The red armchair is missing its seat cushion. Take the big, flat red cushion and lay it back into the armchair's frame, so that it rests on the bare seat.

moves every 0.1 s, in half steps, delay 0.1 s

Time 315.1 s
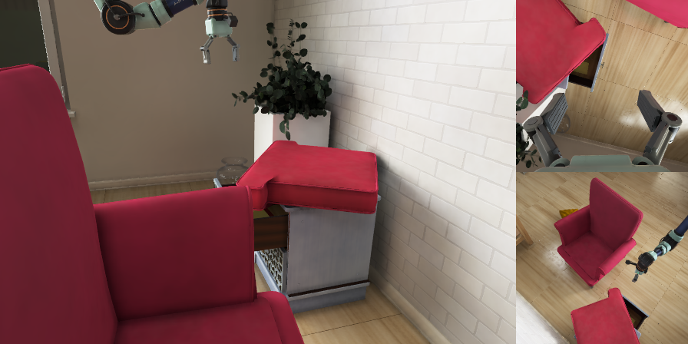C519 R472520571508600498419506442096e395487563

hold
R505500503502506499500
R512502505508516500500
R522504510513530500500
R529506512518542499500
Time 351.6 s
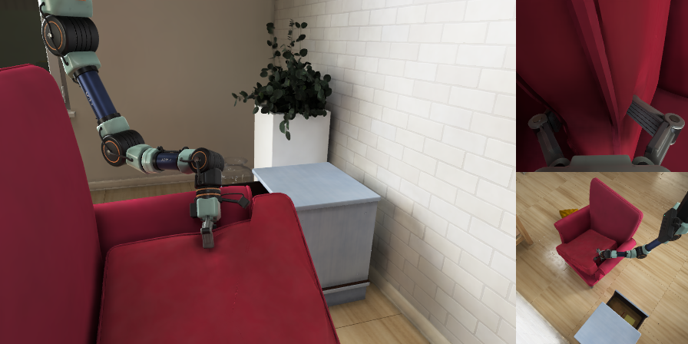C519 R473627456508584447498447415090e401579522

R498506478515502502500
R498508480517502501500
R496510480517502501500
R499510482519500501500
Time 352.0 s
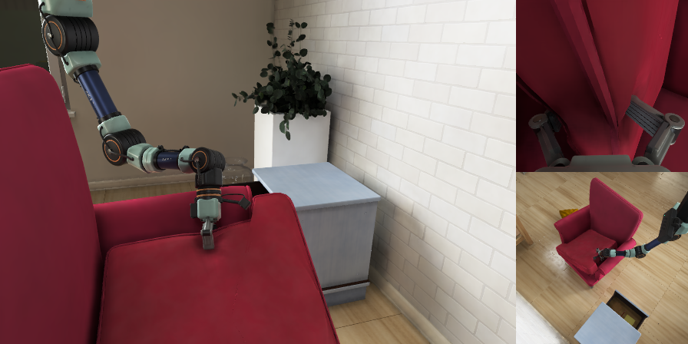C519 R473627455507587452498452412089e403577520

R497512484519500501500
R497512484519502501500
R497514484521502502500
R497518484521502502500
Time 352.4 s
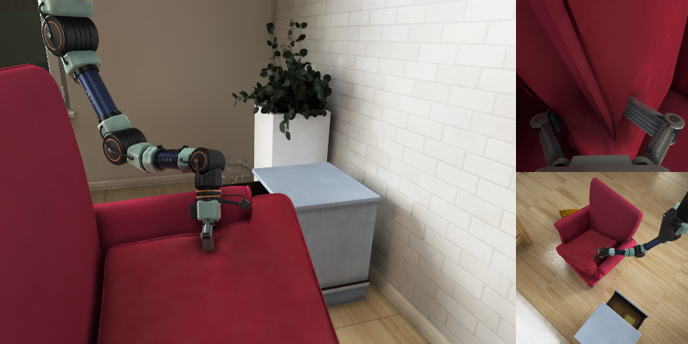C519 R473628456506591459499459409088e404576518

R497520482521502502500
R495522483523502501500
R494524481523502501500
R494526481523500501500
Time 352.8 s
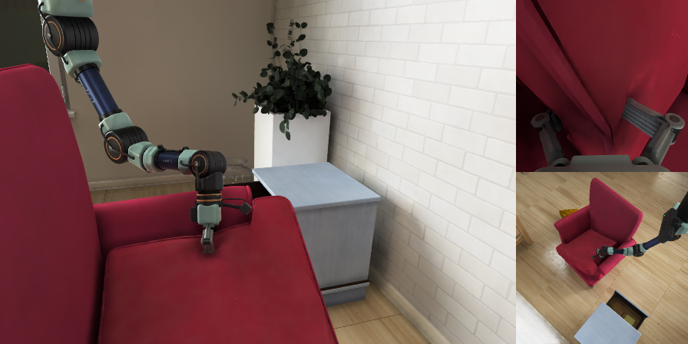C519 R473631456504595468499468405086e406574515

R492532481525500501500
R492540479525502499500
R489546476522502498500
R489548476522500496500
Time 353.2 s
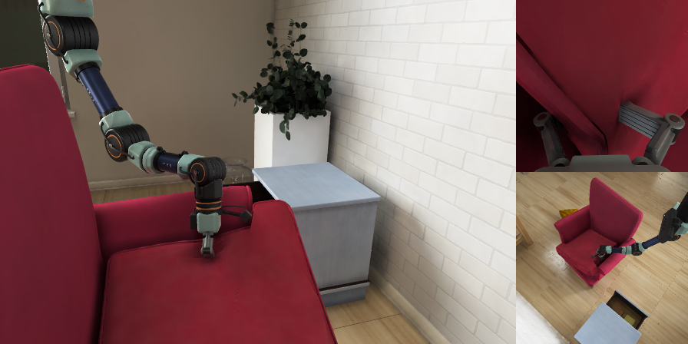C519 R472636456504597477499477403083e408572512

R489544476519500494500
R489538476517502495500
R487530479515502495500
R488520481
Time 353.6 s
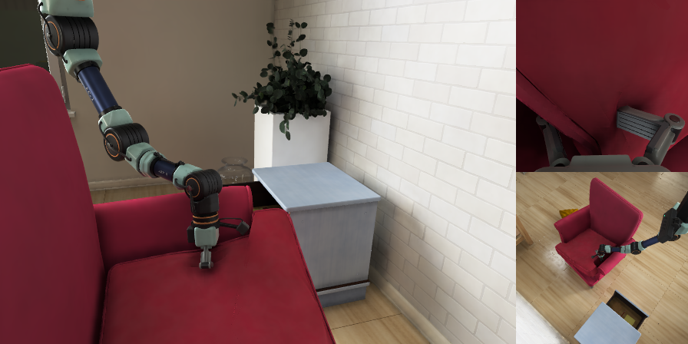C519 R472643455507598484499484401080e408571509

hold
hold
hold
hold
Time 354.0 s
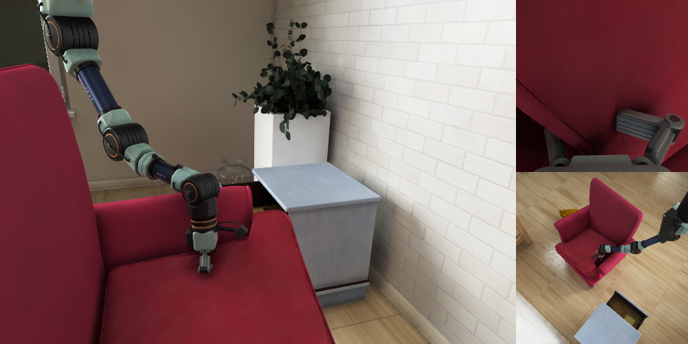C519 R472644455508598485499485401079e407571509

hold
hold
hold
hold
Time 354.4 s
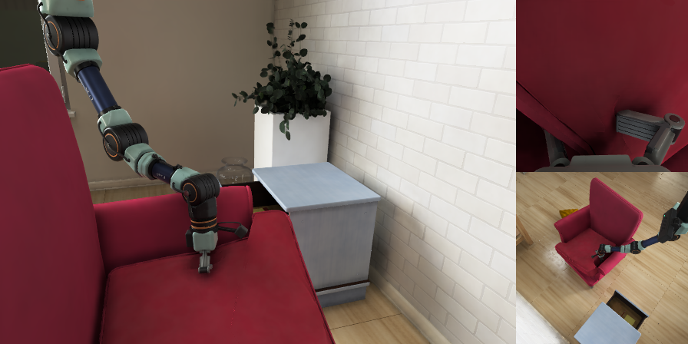C519 R472644455508598485499485401078e407571509

hold
hold
hold
hold
hold
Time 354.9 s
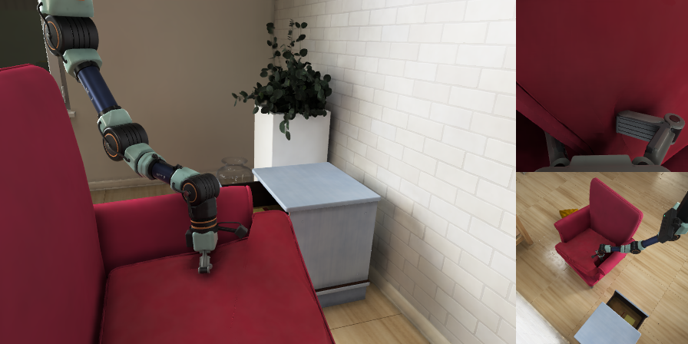C519 R472645455508598485499485401078e408570509

hold
hold
hold
hold
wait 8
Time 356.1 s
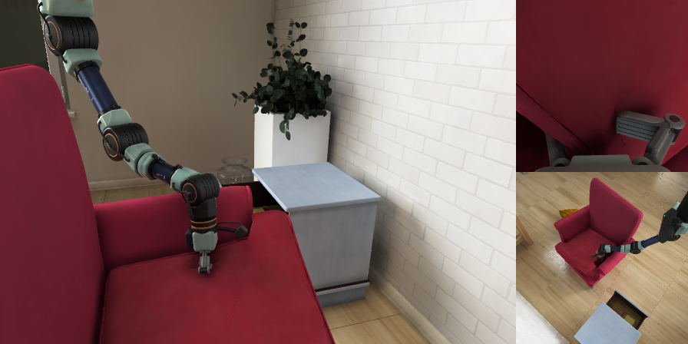C519 R472645455508599485499485401078e408570509

hold
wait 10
R490500488513500500500
R488494495516500499500
R487490498518500499500
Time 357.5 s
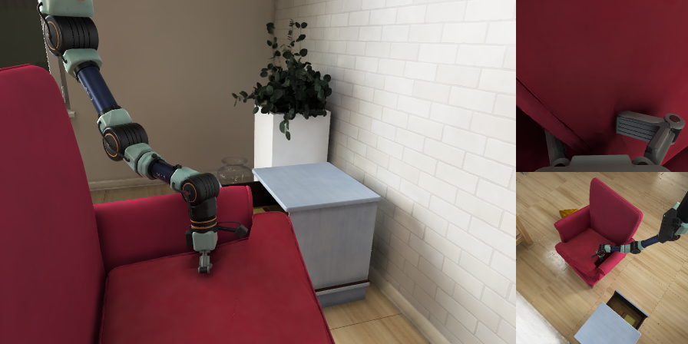C519 R472643456509599487499487401078e407571509

R486486502519500501500
R487476504518500499500
R485466506520500498500
R482460509520500498500
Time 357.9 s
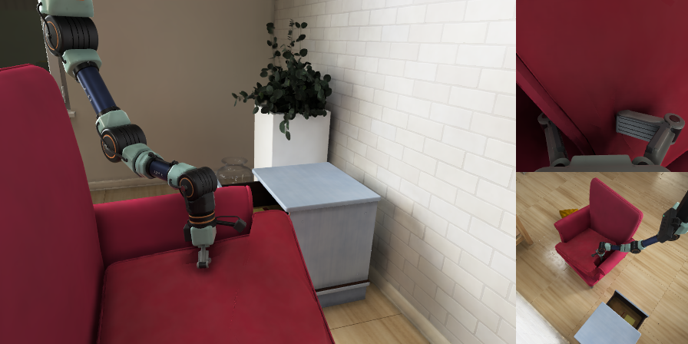C519 R471638456510599492500492400079e406572509

R484454509520500496500
R484448503515502495500
R484442494509502495500
R490440488504502493500
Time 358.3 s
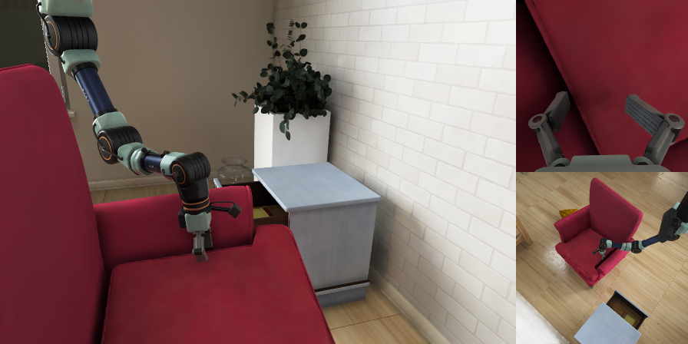C519 R468628457512599498500498400093e403573509

R496442487500502494500
R496450474498502494500
R499460461496500495500
R502470464496500495500
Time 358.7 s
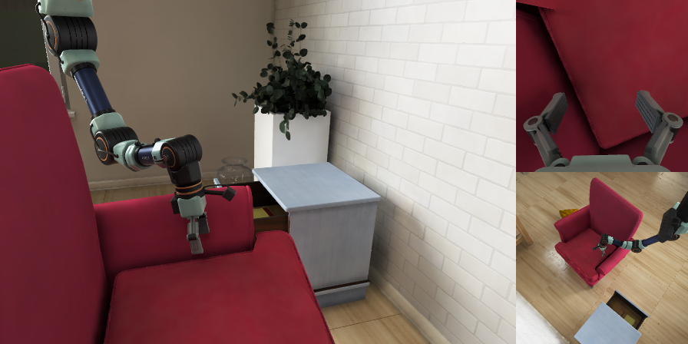C519 R467617452517598496499496400096e402572506

R501480475497500497500
hold
R499498496
hold
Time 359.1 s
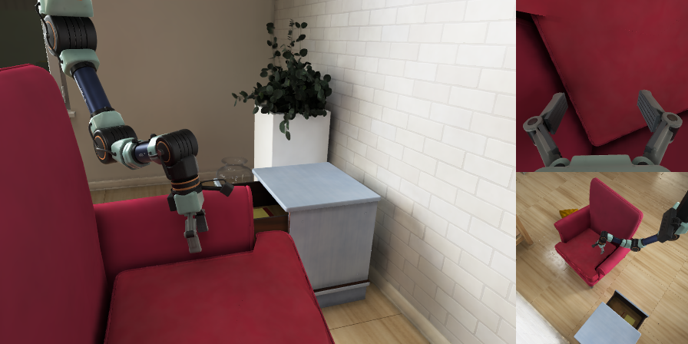C519 R468614449519598494499494400096e403571505

hold
R502516499499496498500
R503536497497490497500
R503558497495484497500
R503568497494480495500
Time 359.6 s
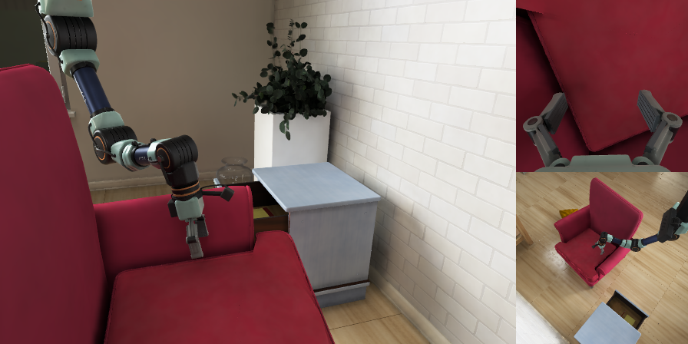C519 R468621448520598494505493400096e402572505

R501570498494480495500
R499566498494484495500
R499560498495490497500
R500554500497494497500
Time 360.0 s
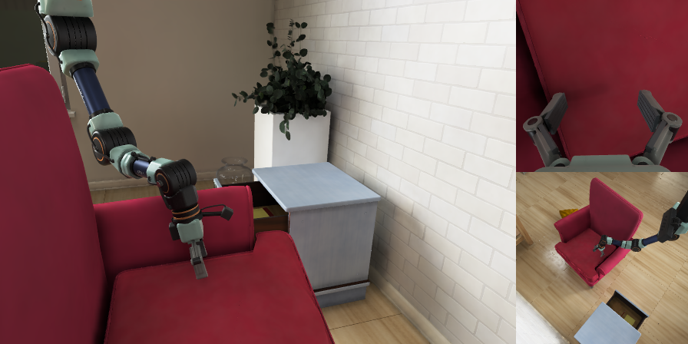C519 R468635448523597494516490402096e401573506

R501550502
R499550502499500496500
R499548502497500497500
R496550501
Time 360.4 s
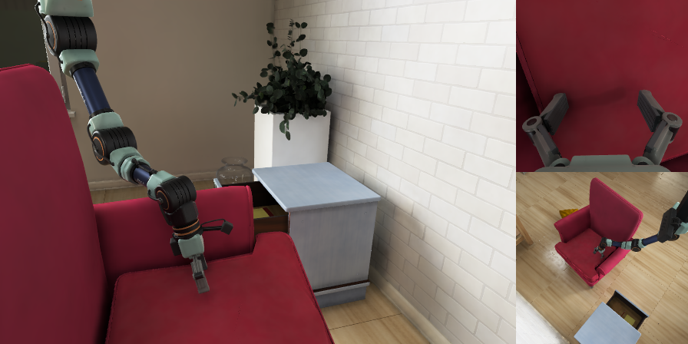C519 R469644449525597494517489402096e401572505

R498546499495500497500
R499538498
R499536502
R501534502498500499500
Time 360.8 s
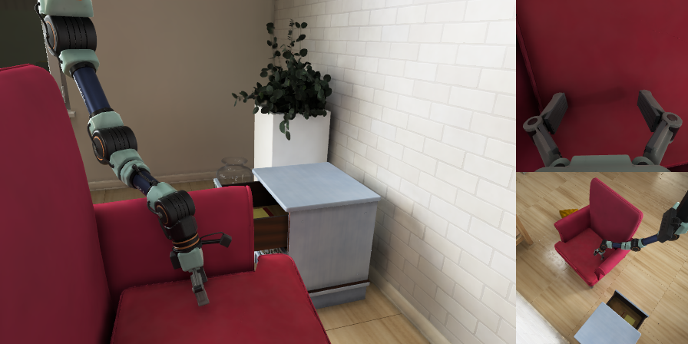C519 R468653449526596492517487402096e402571504

R500532500497500497500
R499530498
R499520496
hold
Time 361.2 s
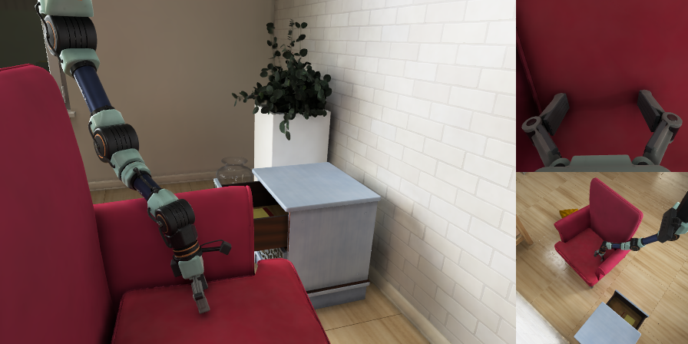C519 R469658449527596493517488402096e404569502

hold
hold
R500488492495500497500
R500468492493500496500
R502444491492500494500
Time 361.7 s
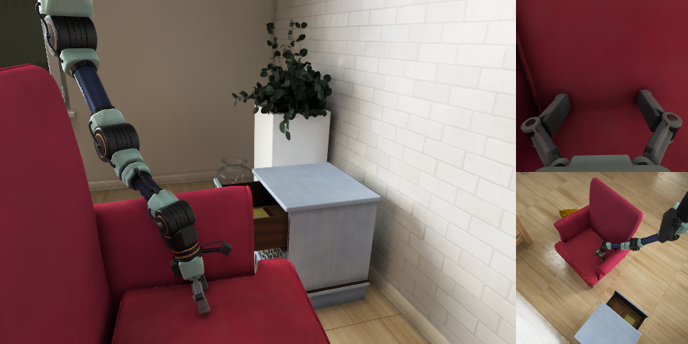C519 R469656449528596492517487402096e402571504

R503426495491500492500
R505412494491500490500
R504406493488500489500
R506400486488500487500
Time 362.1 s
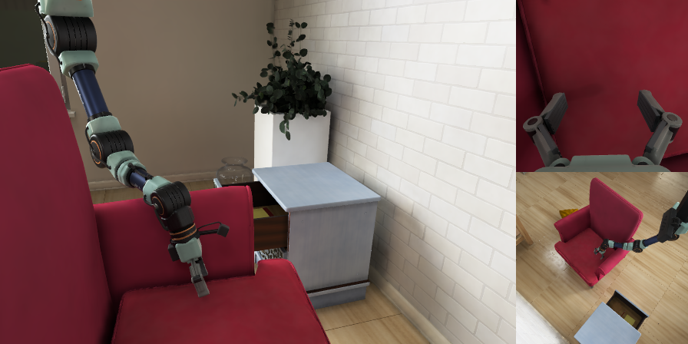C519 R469640448533593486516480403096e396577510

R507394481485498484500
R508390479484498480500
R508388479481500478500
R511388480479500477500
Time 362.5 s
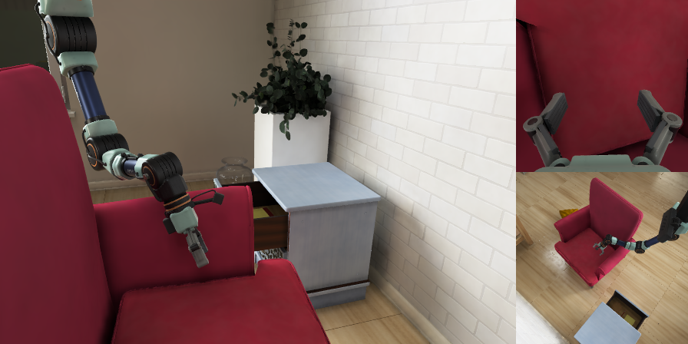C519 R470619444544586476513467406096e392580513

R509388483478500475500
R508392485478500473500
R507400488476500474500
R508412491478500475500
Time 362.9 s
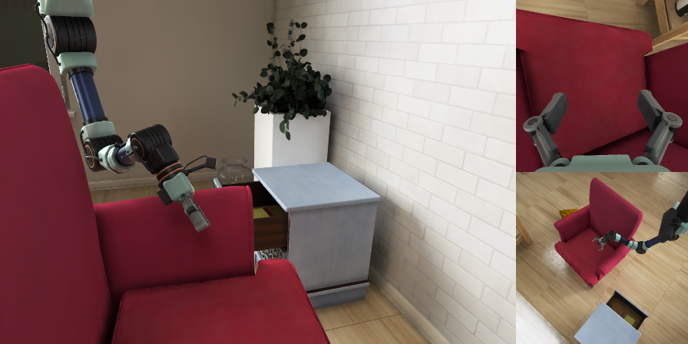C519 R472597440558573463506451413096e390581515

R507428494481500478500
R505442494485500484500
R501460498490500488500
R500480500
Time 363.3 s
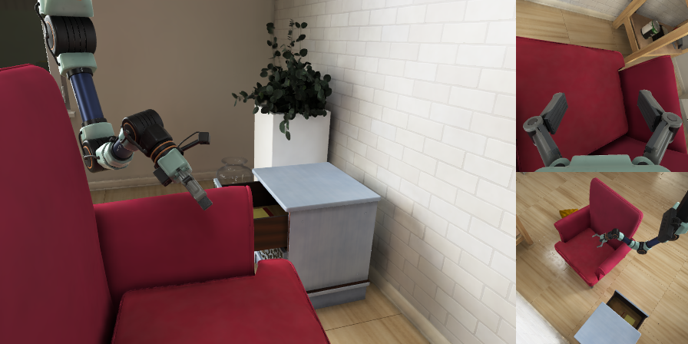C519 R473583439567560455499441419096e388582516

R500492500497500497500
hold
hold
hold
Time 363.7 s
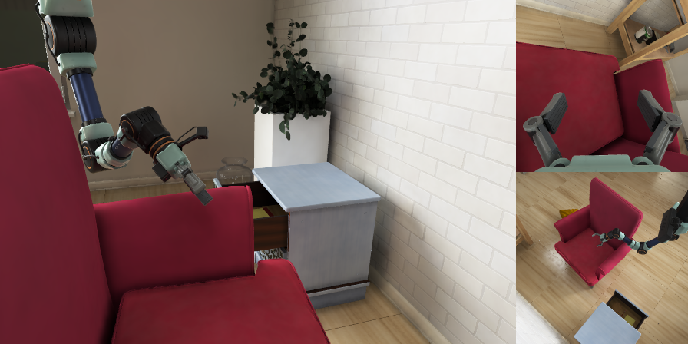C519 R473581439568557454498440420096e388582516

hold
hold
hold
hold
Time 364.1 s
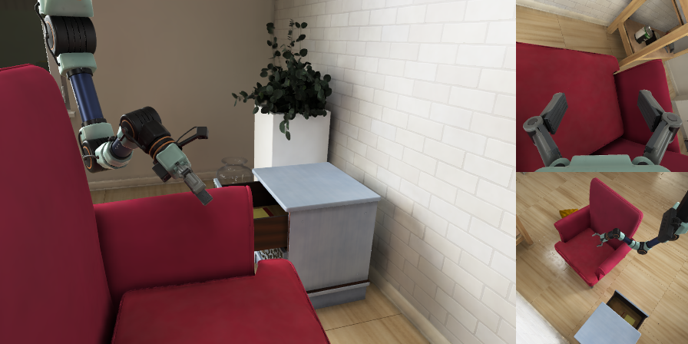C519 R473581439568557454498440420096e388582516

hold
hold
hold
hold
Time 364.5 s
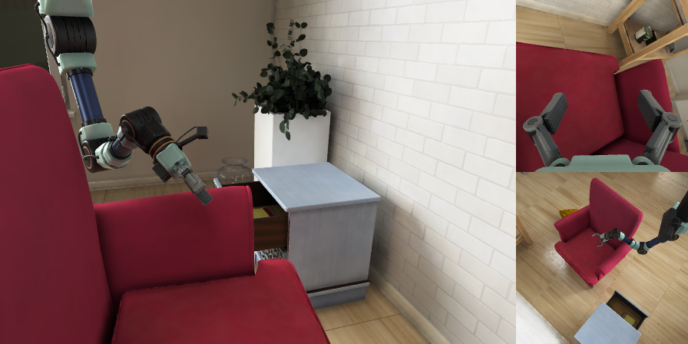C519 R473581439568557454498440420096e388582516

done
